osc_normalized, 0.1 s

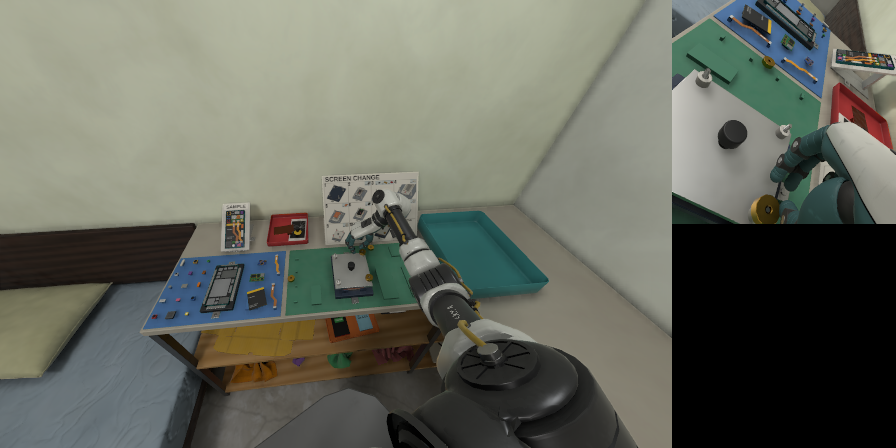R 514 -428 73, 2 0 -100, 51 86 1, 11, tips 5 42 119, 24 69 126, 6 69 125, -10 40 66, -22 39 59. Base. Head -32 40. Camera 75 -47 695, 64 -40 -66, -52 -85 1

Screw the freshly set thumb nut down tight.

[-0.003, -0.001, 0.001, 0.000, 0.000, 0.000, 0.16, 0.009, -0.022, -0.001, 0.000, 0.000, 0.000, 0.000, 0.000, 0.000, 0.000, 0.000, 0.000, 0.000, 0.000, 0.000, 0.000, 0.000, 0.000, 0.000, 0.000]
